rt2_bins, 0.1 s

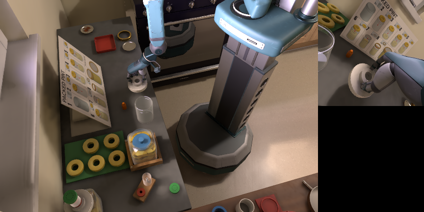R 436 -277 873, 0 0 -100, 79 -62 0, 28, tips 15 16 125, 15 75 125, 6 44 63. Base. Camera 868 432 1828, -36 -44 -82, -76 65 -2

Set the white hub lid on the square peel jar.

0 134 138 145 128 128 134 220 128 128 128 128 128 128 128 128 128 128 128 128
